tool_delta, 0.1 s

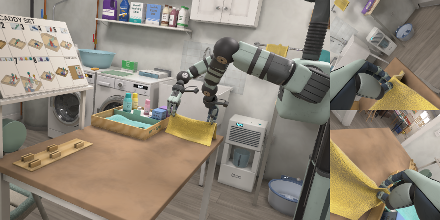R 91 380 1401, 0 100 1, -42 0 -91, 0, tips 15 38 102, 19 50 105, 1 45 103, -8 36 47. L 276 379 1324, 0 100 0, -43 0 -90, 0, tips 13 -37 102, 18 -50 105, 3 -50 105, -10 -44 102. Base. Camera 480, 3 25 97, 99 -12 0

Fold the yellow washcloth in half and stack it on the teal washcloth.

R500500483500500500500t503527483i497481492m503489493r500500500 L501500484t505472482i499522490m501511495r500500500 B500500500
